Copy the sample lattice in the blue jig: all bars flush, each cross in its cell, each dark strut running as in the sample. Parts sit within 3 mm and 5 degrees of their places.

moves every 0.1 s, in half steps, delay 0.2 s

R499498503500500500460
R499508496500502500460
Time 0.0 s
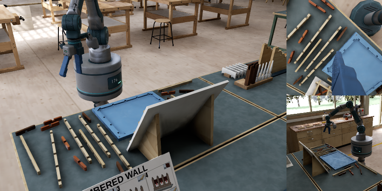C528 R419625555500600500558500582090e425516639

R500524481500506500460
R501548461500512500460
R502570444500516500460
R501586432499520498500
R502592427499520498500
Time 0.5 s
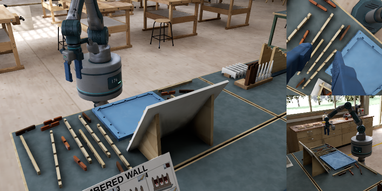C528 R420637545500600501565499576024e424521628

R504594428499520498500
R502596430497520499500
R501598432497520499500
R501598432497520499500
R503598436497518499500
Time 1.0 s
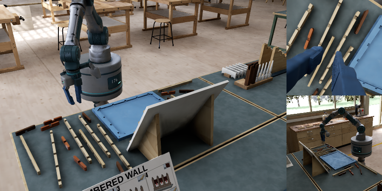C528 R420663526501600502578498563024e423540605

R503598438497516499500
R502590451497514499500
R501578466497510499500
R501558480497506499500
R499540491
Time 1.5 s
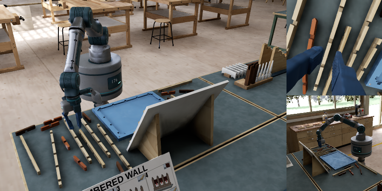C528 R421685513502600502585498553024e423563590

R499522498
hold
R501498502498500501500
hold
hold
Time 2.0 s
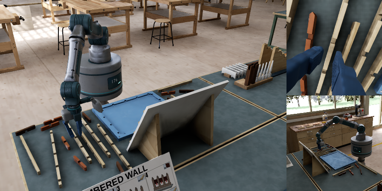C528 R421691512501600501585498552024e423568588

R499510503
R498532501
R498548501
R499550503
R498536504
